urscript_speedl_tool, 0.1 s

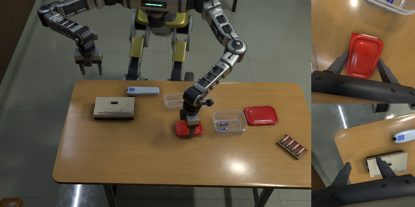R -298 1078 1073, 0 100 0, 100 0 0, 66. L 131 1214 864, 0 100 1, 14 1 -99, 77. Base. Camera 1755, -1 77 64, 100 1 0

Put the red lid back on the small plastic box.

speedl(in_tool([0.000, 0.000, 0.000, 0.00, 0.00, 0.00]), a=5) # right
rq_move(101) # right
speedl(in_tool([-0.033, -0.025, -0.126, -0.01, 0.00, -0.08]), a=5) # left
rq_move(99) # left
set_base([0.000, 0.000, 0.00])
